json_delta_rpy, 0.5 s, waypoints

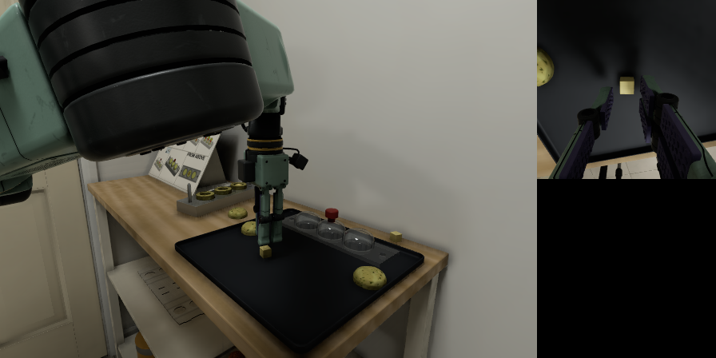R 615 -78 58, 0 0 -100, -22 -98 0, 28. Base. Camera 298 -487 281, 60 76 -23, 78 -62 0

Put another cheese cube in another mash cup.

{"arm": {"position": {"x": -0.3, "y": -0.3, "z": -22.1}, "rotation": {"roll": -0.2, "pitch": 0.1, "yaw": 0.0}}}
